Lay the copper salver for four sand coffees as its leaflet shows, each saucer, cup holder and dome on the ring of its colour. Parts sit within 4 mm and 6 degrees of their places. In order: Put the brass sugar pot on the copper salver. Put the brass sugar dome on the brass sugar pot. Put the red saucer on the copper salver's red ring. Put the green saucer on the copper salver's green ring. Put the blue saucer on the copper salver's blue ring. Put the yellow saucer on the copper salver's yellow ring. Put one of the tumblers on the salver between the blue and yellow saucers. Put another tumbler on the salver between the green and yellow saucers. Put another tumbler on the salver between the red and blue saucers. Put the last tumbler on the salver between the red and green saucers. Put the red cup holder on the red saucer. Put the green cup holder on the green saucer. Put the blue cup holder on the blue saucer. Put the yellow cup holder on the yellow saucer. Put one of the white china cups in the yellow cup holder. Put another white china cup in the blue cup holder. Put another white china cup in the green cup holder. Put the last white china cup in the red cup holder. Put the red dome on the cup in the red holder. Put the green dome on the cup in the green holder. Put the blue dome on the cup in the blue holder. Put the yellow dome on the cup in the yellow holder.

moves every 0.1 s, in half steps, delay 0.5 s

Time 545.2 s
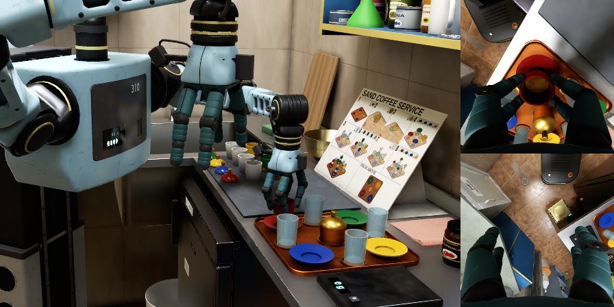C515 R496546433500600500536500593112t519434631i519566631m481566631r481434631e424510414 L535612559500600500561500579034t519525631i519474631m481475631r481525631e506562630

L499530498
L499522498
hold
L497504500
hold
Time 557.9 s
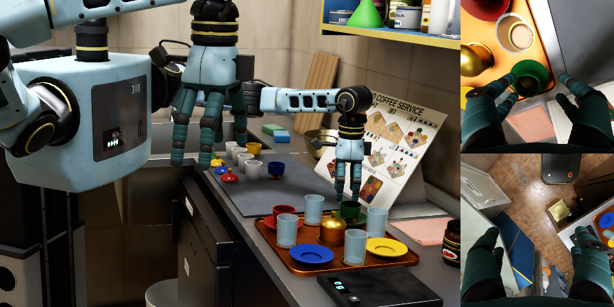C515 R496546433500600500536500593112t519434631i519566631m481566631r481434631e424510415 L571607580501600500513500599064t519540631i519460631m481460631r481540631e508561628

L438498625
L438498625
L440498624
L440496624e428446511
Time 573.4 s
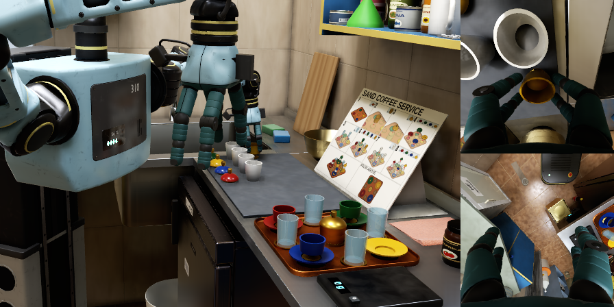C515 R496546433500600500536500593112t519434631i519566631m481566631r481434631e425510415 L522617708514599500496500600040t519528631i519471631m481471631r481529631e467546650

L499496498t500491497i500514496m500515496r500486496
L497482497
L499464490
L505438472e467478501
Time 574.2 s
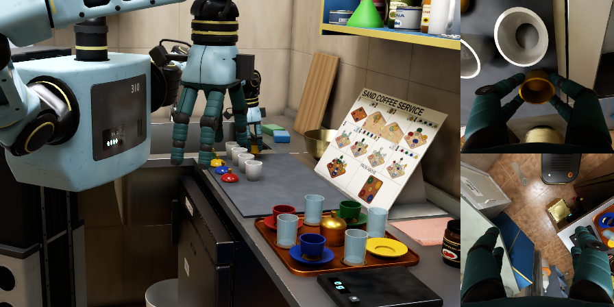C515 R496546433500600500536500593112t519434631i519566631m481566631r481434631e425510415 L522615708513599501496500600034t519525630i519474631m481474631r481525631e466545650

L544466372499508498500
L544478369497508500500e487488498
L543488367497508500500e496492498
L544492366497508500500e507496499
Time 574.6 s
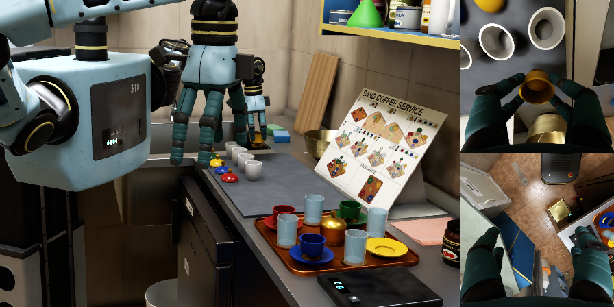C515 R496546433500600500536500593112t519434631i519566631m481566631r481434631e425510415 L526603696513599501497499600034t519524630i519474631m481474631r481525631e458539650

L544494366497508500500e518498500
L544496366497508500500e530502501
L546496365497508500500e538508502
L546496365497508500500e548512501
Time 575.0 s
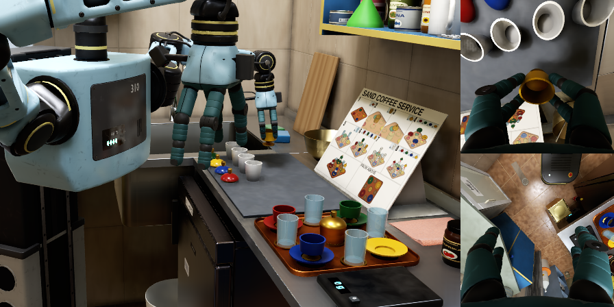C515 R496546433500600500536500593112t519434631i519566631m481566631r481434631e425510415 L534598675514599501502499600034t519524630i519474631m481474631r481525631e454536649

L544496366497508500500e552516500
L543496367499508498500
L543496367499508498500
L543496367499508498500
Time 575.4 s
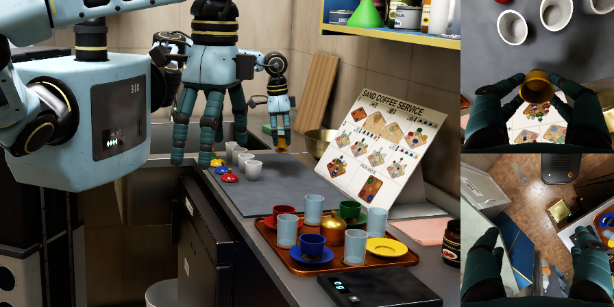C515 R496546433500600500536500593112t519434631i519566631m481566631r481434631e425510415 L542598652514599500506499600034t519524630i519474631m481474631r481525631e458536649

L543496367497508500500
L544496366497508500500
L544496369499508498500
L544496369499508498500
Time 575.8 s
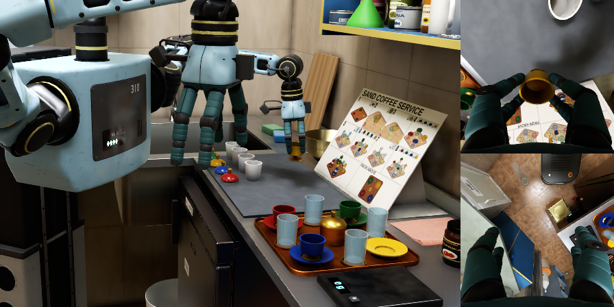C515 R496546433500600500536500593112t519434631i519566631m481566631r481434631e425510415 L550597630514599499511499599034t519524630i519474631m481474631r481525631e469539649

L544496369500508500500
L543496367500508500500
L543496367499506498500e597538426
L543496367499506498500e592528417
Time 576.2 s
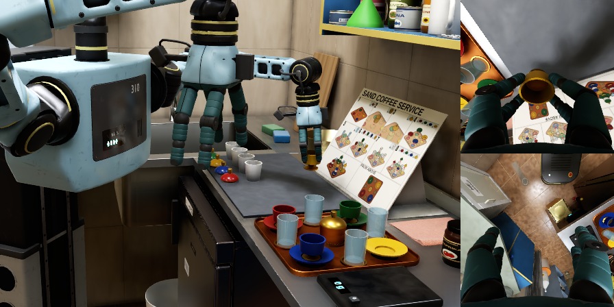C515 R496546433500600500536500593112t519434631i519566631m481566631r481434631e424510415 L559597607513599498515500599034t519524630i519474631m481474631r481525631e484545645

L544496369499508498500
L544496369500508497500
L544496369500508497500
L542498370500508497500
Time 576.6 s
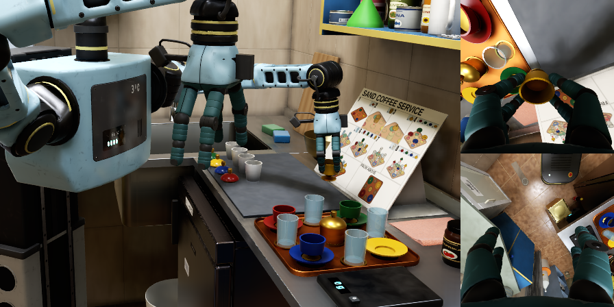C515 R496546433500600500536500593112t519434631i519566631m481566631r481434631e424510415 L567597585513599498520500598034t519524630i519474631m481474631r481525631e502553635

L542504370499508498500
L542512370499508498500
L542526376
L535548395499506496500
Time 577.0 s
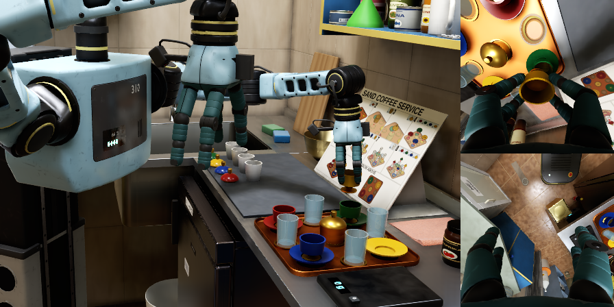C515 R496546433500600500536500593112t519434631i519566631m481566631r481434631e424510415 L575596562513599497524500597034t519524630i519474631m481474631r481525631e516556619

L526566423
L515570456
L507562484
L502540499
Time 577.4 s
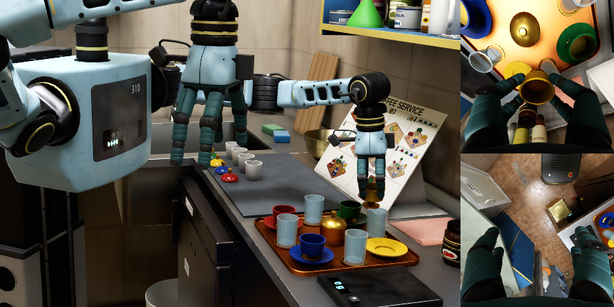C515 R496546433500600500536500593112t519434631i519566631m481566631r481434631e424510415 L583598540512599496528500596034t519524630i519474631m481474631r481525631e525557597

L498520504
hold
hold
hold
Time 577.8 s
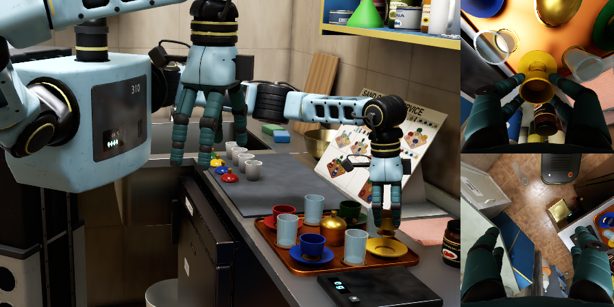C515 R496546432500600500536500593112t519434631i519566631m481566631r481434631e424510415 L587609529513599496530500595034t519524630i519474631m481474631r481525631e526560587

hold
hold
L498498504
L497498505
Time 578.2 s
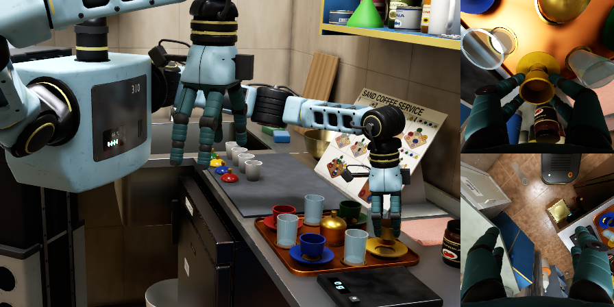C515 R496546433500600500536500593112t519434631i519566631m481566631r481434631e424510415 L587612529514599496530500595034t519524630i519474631m481474631r481525631e526561587

hold
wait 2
L498514501
L498526501
L497530503
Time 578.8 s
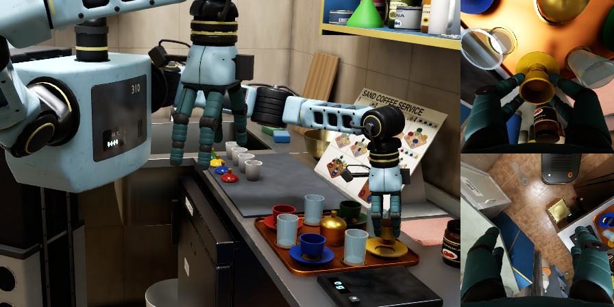C515 R496546433500600500536500593112t519434631i519566631m481566631r481434631e424510415 L587612530514599496530500595034t519524630i519474631m481474631r481525631e526562588

L497522503t499493499i501513497m501514496r501488497
L497512503
hold
hold
L498500501500502500500t500494499i501509498m501510498r501491498
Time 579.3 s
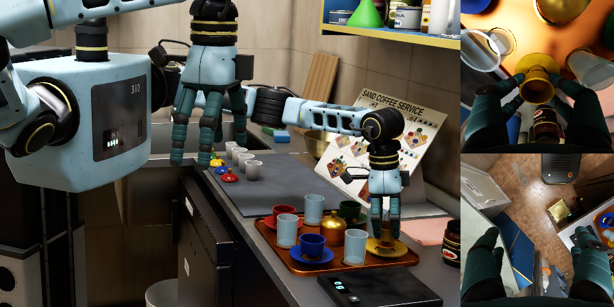C515 R496546433500600500536500593112t519434631i519566631m481566631r481434631e424510415 L587615530514599496530500595034t519524630i519474631m481474631r481525631e526563587

Lt500498499i500503499m500503499r500497499
Lt500501500i500499500m500499500r500501500
L498500501500502500500t500503500i500497500m500497500r500503500
Lt500505500i500495500m500495500r500505500
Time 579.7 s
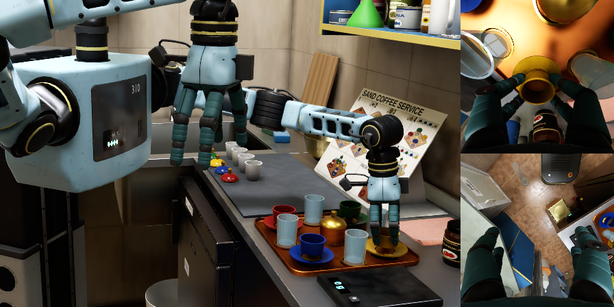C515 R496546433500600500536500593112t519434631i519566631m481566631r481434631e424510415 L587617530514599496530500595034t519525631i519475631m481474631r481525631e526564587

L498496501t500512500i500488500m500488500r500512500
L498482501i500490500m500490500
L495462504500498500500t500506500m500494500r500507500
L489440517
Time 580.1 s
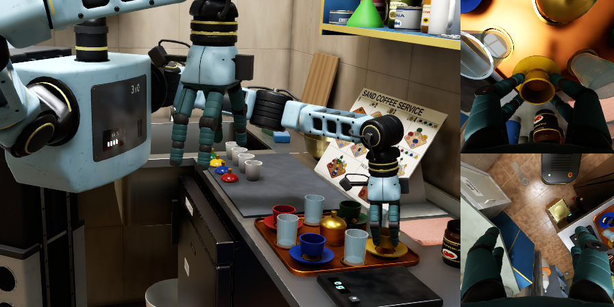C515 R496546433500600500536500593112t519434631i519566631m481566631r481434631e424510415 L587617530513599496531500595038t519527631i519473631m481472631r481527631e526564587

L478426536501500502500
L461432569500504503500
L446446595501506504500
L436470614501506504500
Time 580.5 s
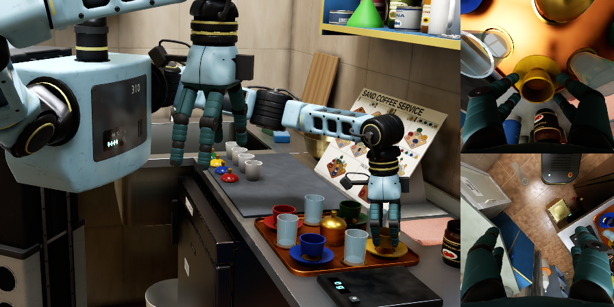C515 R496546433500600500536500593112t519434631i519566631m481566631r481434631e424510415 L587615530513599496531500595058t519538631i519463631m481463631r481537631e526563587

L433486622502506506500
L433496625502508506500
L430500625502508506500
L430502625502508506500
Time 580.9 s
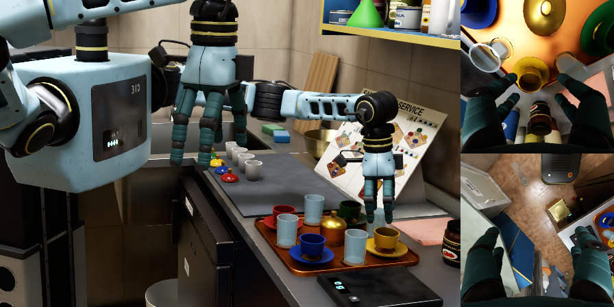C515 R496546432500600500536500593112t519434631i519566631m481566631r481434631e424510414 L581604539513599496532500595059t519538631i519462631m481463631r481538631e524559599

L430504625504508507500
L431502623504508507500
L431502623504508507500
L430502622502508506500
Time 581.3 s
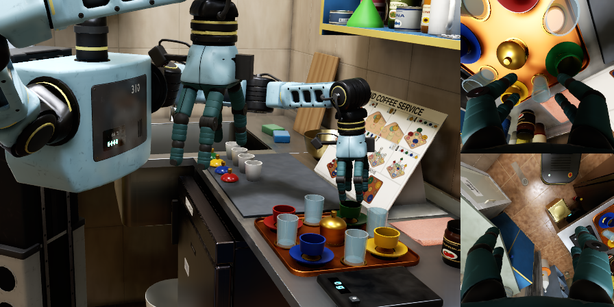C515 R496546433500600500536500593112t519434631i519566631m481566631r481434631e424510415 L570602559511599496536500593059t519538631i519462631m481463631r481538631e515558620

L428502623502508506500
L428502623502508506500
L430502625502508506500
L431502623502508506500e390446530
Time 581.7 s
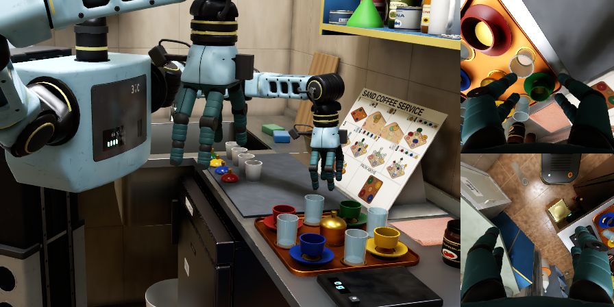C515 R496546433500600500536500593112t519434631i519566631m481566631r481434631e424510415 L559603580508600497541499591059t519538631i519462631m481463631r481538631e500553636

L431502623502506506500e392452521
L430502622502506506500e397458511
L430502622504506505500e403464503
L430502622504508505500e409470498
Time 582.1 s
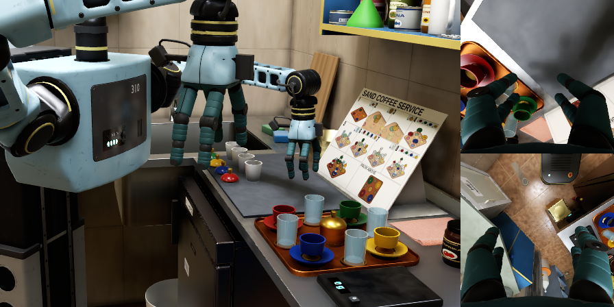C515 R496546433500600500536500593112t519434631i519566631m481566631r481434631e424510415 L547603601506600497545500589059t519538631i519462631m481463631r481538631e481543647

L430502619504508505500
L433508616504508505500
L440518606
L453528581503504503500
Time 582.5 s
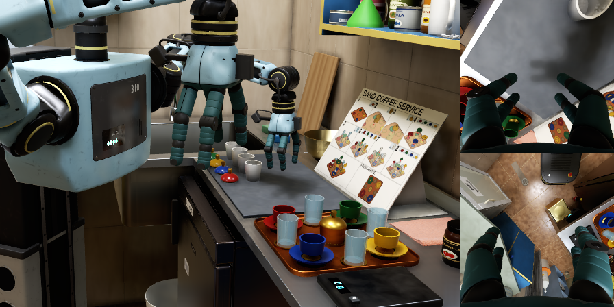C515 R496546433500600500536500593112t519434631i519566631m481566631r481434631e424510415 L535604622503600498549500587059t519538631i519462631m481463631r481538631e462535649

L469532553
L482524525
hold
hold
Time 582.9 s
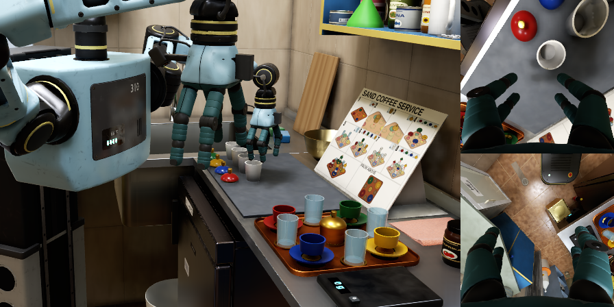C515 R496546433500600500536500593112t519434631i519566631m481566631r481434631e425510414 L524605642501600499553500585059t519538631i519462631m481463631r481538631e449531647

hold
hold
hold
hold
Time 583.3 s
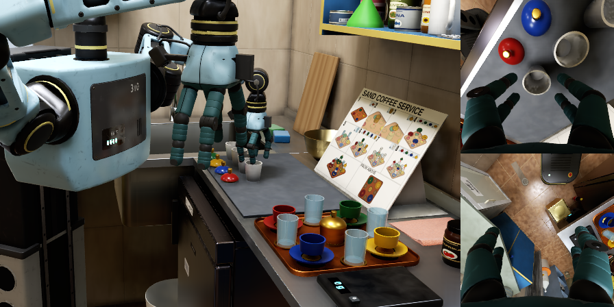C515 R496546433500600500536500593112t519434631i519566631m481566631r481434631e425510415 L520610649500600500553500585059t519538631i519462631m481463631r481538631e447530647

L497498497
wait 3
L499512498t500495500i500505500m500505500r500495500
L499524498
L499528498t500495500i500505500m500505500r500495500e508512504
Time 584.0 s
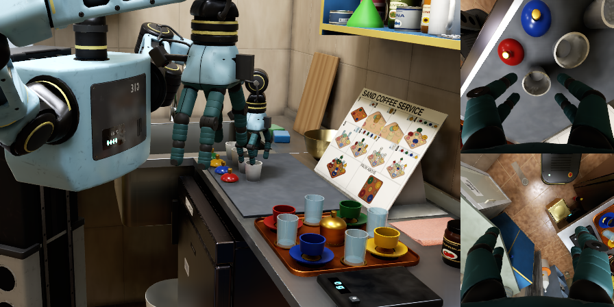C515 R496546433500600500536500593112t519434631i519566631m481566631r481434631e425510415 L520610649500600500553500585059t519538631i519462631m481463631r481538631e447530647

L499522498t500495500i500505500m500505500r500495500
L497514500t500495500i500505500m500505500r500495500
L497508500t500495500i500505500m500505500r500495500
Lt500495500i500505500m500505500r500495500
Lt500495500i500505500m500505500r500495500
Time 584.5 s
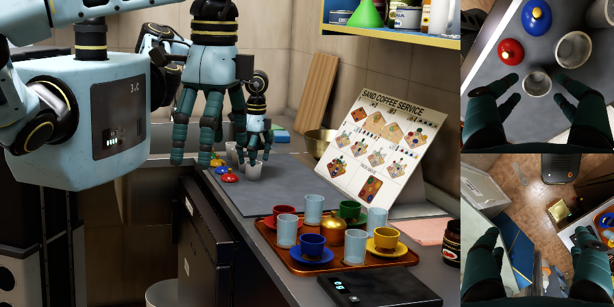C515 R496546433500600500536500593112t519434631i519566631m481566631r481434631e425510415 L520612648500600500553500585052t519534631i519466631m481466631r481534631e448531647

Lt500495500i500505500m500505500r500495500
Lt500498500i500505500m500505500r500495500
Lt500501500i500499500m500501500r500495500
Lt500498499i500502499m500502499r500498499
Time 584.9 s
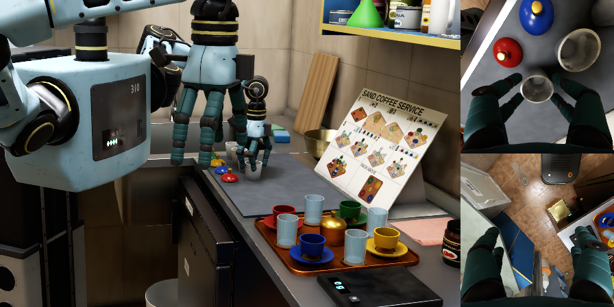C515 R496546433500600500536500593112t519434631i519566631m481566631r481434631e425510415 L520615648500600500553500585041t519528631i519471631m481471631r481529631e449532648

Lt500494499i500507498m500507498r500493498
Lt500492498i500511497m500511497r500491497
L497484497t500494499i500510498
L501464492
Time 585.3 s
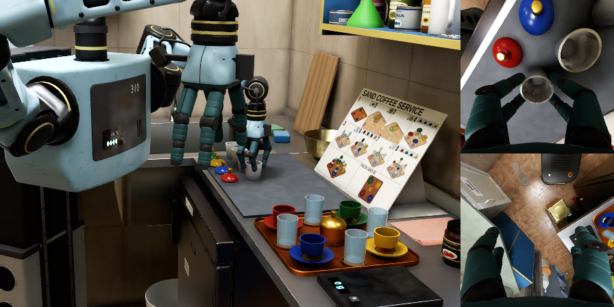C515 R496546433500600500536500593112t519434631i519566631m481566631r481434631e425510415 L520615648500600500553500585034t519525631i519474631m481475631r481525631e449532648

L511438475
L521422456m500509498
L536422428t499493498i500510497m500510497r500490497
L548432408t499492498i500512497m500512497r500489497e546510508
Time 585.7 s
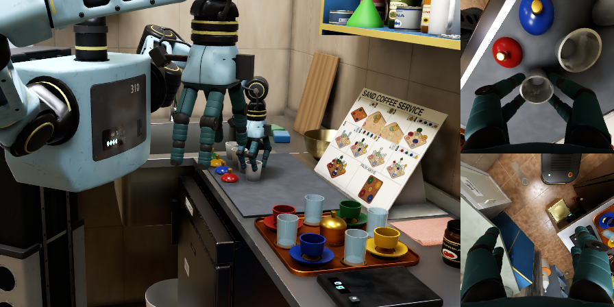C515 R496546433500600500536500593112t519434631i519566631m481566631r481434631e425510415 L520615648500600500553500585032t519523631i519475631m481476631r481523631e449532648

L558450391t500491498i500513497m500513497r500488497e569520510
L562464385e586528509
L564478381
L564486378m500513496
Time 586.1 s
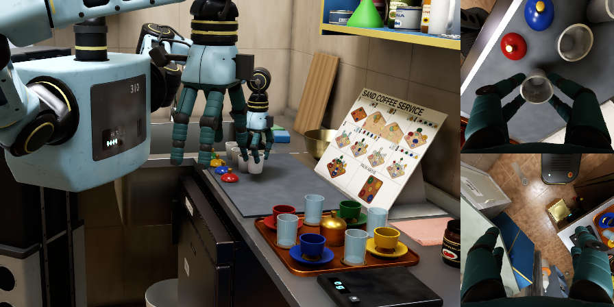C515 R496546433500600500536500593112t519434631i519566631m481566631r481434631e425510415 L523605644500600500553500585032t519524631i519475631m481476631r481523631e449530647

L564494378
L564496378
L563498379t499493498i500511497m500511497r500490497
L563498379i500512497m500512497r500488497
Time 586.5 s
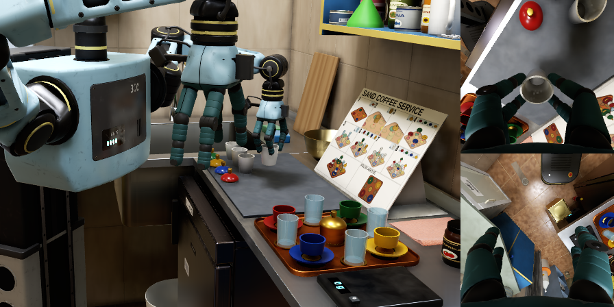C515 R496546433500600500536500593112t519434631i519566631m481566631r481434631e425510415 L533597626500600501553500585031t519523631i519475631m481476631r481523631e463534649

L562500378t499492497i500513496m500513496
L563500376
L564498378t500492498e608550411
L564498378
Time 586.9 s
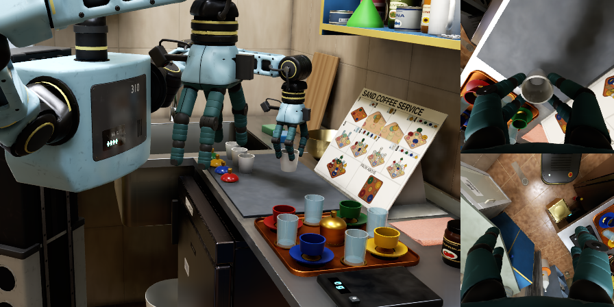C515 R496546433500600500536500593112t519434631i519566631m481566631r481434631e424510415 L545595605499600501553500585031t519523631i519475631m481476631r481523631e483543646

L563498379
L563498379
L563498379
L563498379
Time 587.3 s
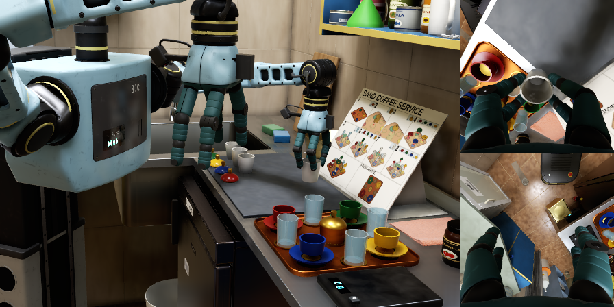C515 R496546433500600500536500593112t519434631i519566631m481566631r481434631e424510415 L556596584499600500553500585031t519523630i519476631m481476631r481523631e503555634

L564500381
L564502381
L561508386
L556516395
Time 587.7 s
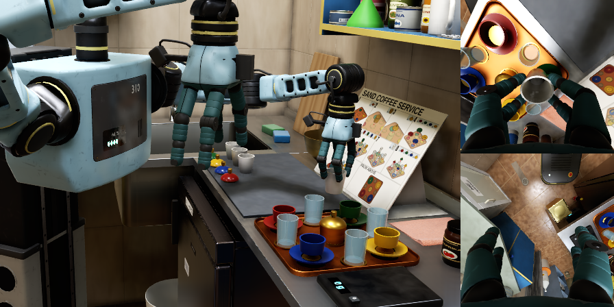C515 R496546433500600500536500593112t519434631i519566631m481566631r481434631e424510415 L568596564499600500553500585031t519523631i519476631m481477631r481523631e518559615

L542526423
L527532451
L514524480
hold
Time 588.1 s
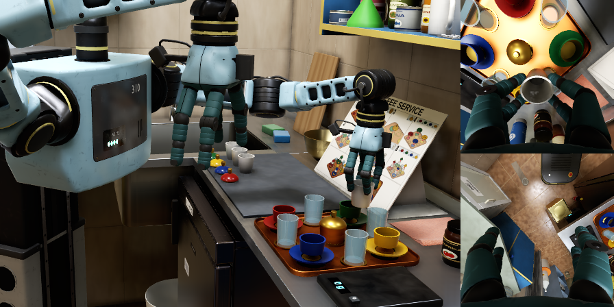C515 R496546433500600500536500593112t519434631i519566631m481566631r481434631e424510415 L579596543498600500553501585031t519523631i519476631m481477631r481523631e526557592

hold
Lt500494499i500508498m500508498r500492498
hold
hold
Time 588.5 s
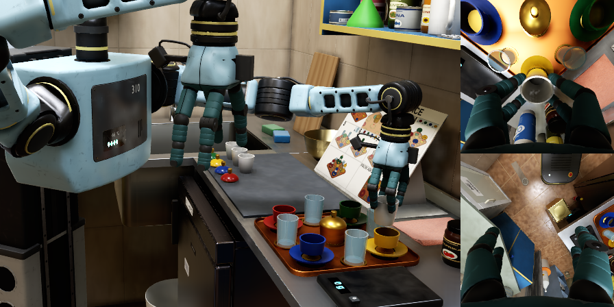C515 R496546432500600500536500593112t519434631i519566631m481566631r481434631e424510414 L586600529499600500553500585031t519523631i519476631m481477631r481523631e527555577

hold
hold
L497500505
hold
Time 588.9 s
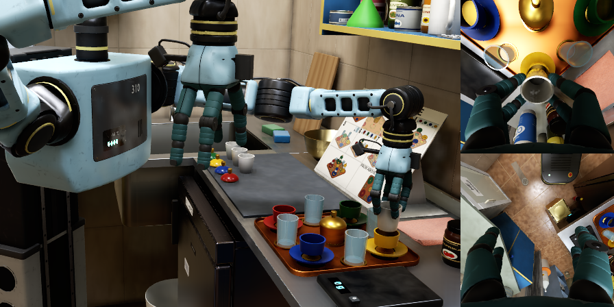C515 R496546433500600500536500593112t519434631i519566631m481566631r481434631e424510415 L587601529500600500553500585032t519524631i519475631m481477631r481523631e527556577

hold
hold
L500506503
L500516503
L500534503
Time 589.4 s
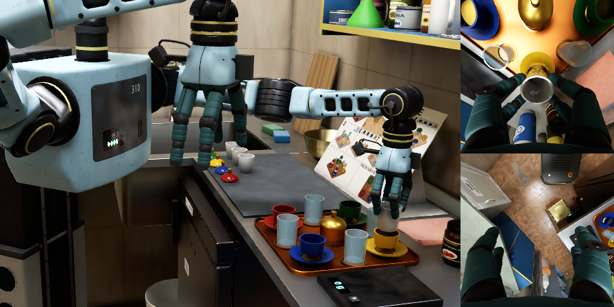C515 R496546433500600500536500593112t519434631i519566631m481566631r481434631e424510414 L587602530500600500553500585032t519524631i519475631m481476631r481523631e527556577

L498546501
L498542501
L497528503
hold
hold
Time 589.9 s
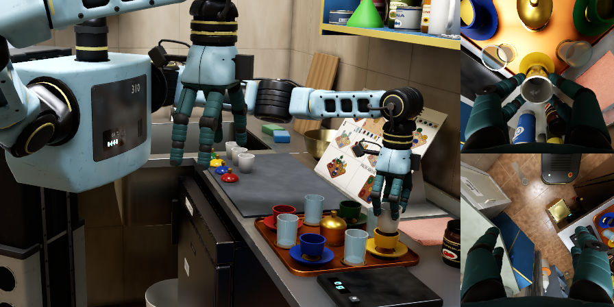C515 R496546433500600500536500593112t519434631i519566631m481566631r481434631e424510414 L587603530500600500553500585032t519524631i519475631m481476631r481523631e527557577

L497500503
hold
hold
L496500501500502500500t500497499i500504499m500504499r500496499
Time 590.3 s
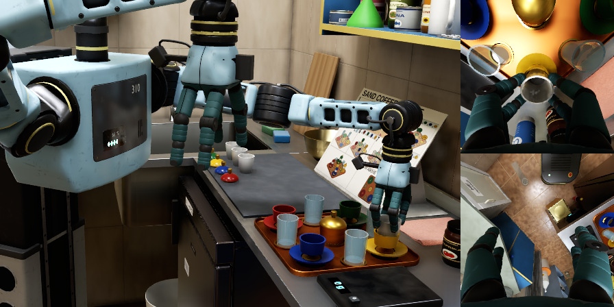C515 R496546433500600500536500593112t519434631i519566631m481566631r481434631e424510414 L587610530500600500553500585032t519524631i519475631m481476631r481523631e527559577

L496498501500504500500t500501500i500501500m500501500r500501500
Lt500502500i500498500m500498500r500502500
Lt500504500i500496500m500496500r500504500
L498500501t500510500i500489500m500489500r500511500
L498496501t500513500i500487500m500486500r500513500
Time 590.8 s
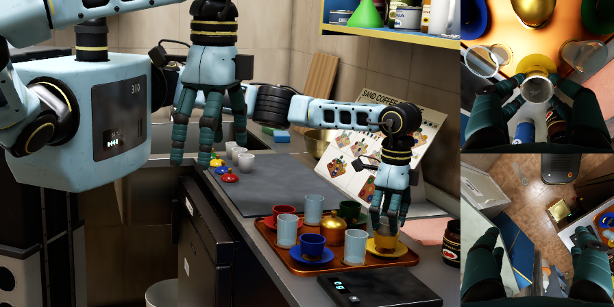C515 R496546433500600500536500593112t519434631i519566631m481566631r481434631e424510414 L587610530500600500554500584032t519524631i519475631m481476631r481524631e527559577

L497482503500498500500t499509500i500491500m500490500r500510500
L494464508i500496500m500495500r500505500
L483450530
L470446557
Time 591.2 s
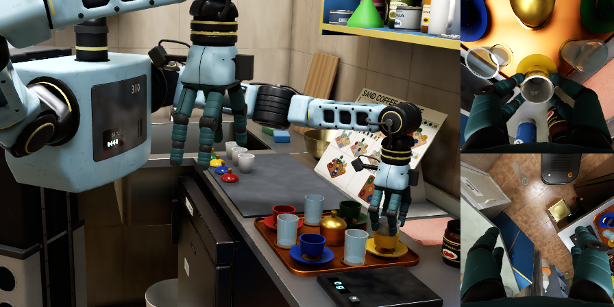C515 R496546433500600500536500593112t519434631i519566631m481566631r481434631e424510414 L587610530500600500555500584042t519529631i519471631m481472631r481529631e527559577

L453458590
L441474613498502501500
L434492626
L432498628500502503500
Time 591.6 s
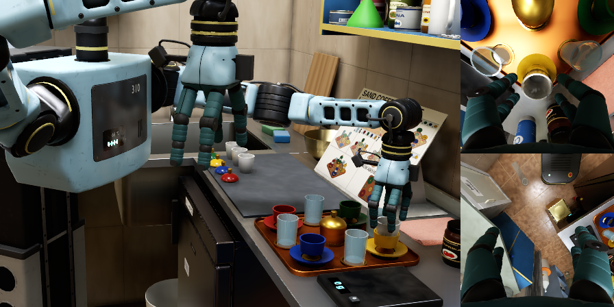C515 R496546432500600500536500593112t519434631i519566631m481566631r481434631e424510414 L587606531500600500554500584059t518538631i519462631m481462631r481538631e527558579

L432502628
L432504628503502503500
L432504628501504504500
L431504629500504503500
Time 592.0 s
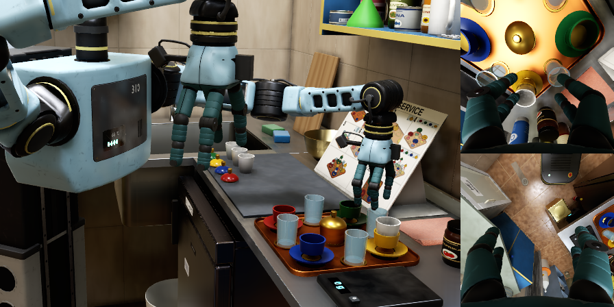C515 R496546433500600500536500593112t519434631i519566631m481566631r481434631e424510414 L578600547501600500555500584059t518538631i519462631m481462631r481538631e524560601

L431502629
L430504627501502502500
L431502626
L431502626501502502500
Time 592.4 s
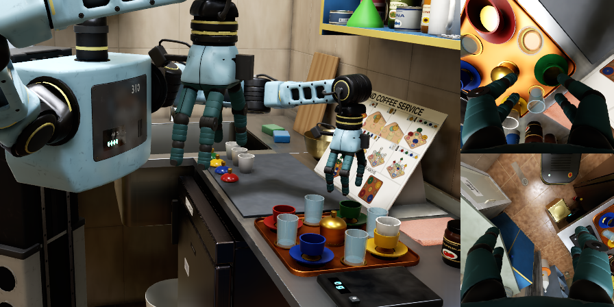C515 R496546433500600500536500593112t519434631i519566631m481566631r481434631e424510414 L567601569501600500556499583059t518538631i519462631m481462631r481538631e513559623

L432502628500502503500
L432502628500502503500
L432502628500502503500
L433502625501504502500e398442515
